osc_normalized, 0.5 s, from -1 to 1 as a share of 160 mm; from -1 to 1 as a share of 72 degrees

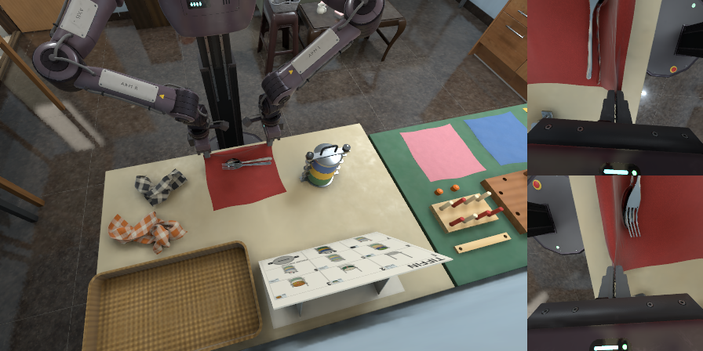R 351 -117 69, 0 0 -100, 100 -1 0, 2. L 352 128 69, 0 0 -100, -100 1 0, 2. Base. Camera 935 -48 844, -49 13 -86, 24 97 1

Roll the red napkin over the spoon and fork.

[-0.170, 0.000, -0.002, 0.000, 0.000, 0.000, 0.99, -0.171, 0.001, 0.000, 0.000, 0.000, 0.000, 1.00, 0.000, 0.000, 0.000]
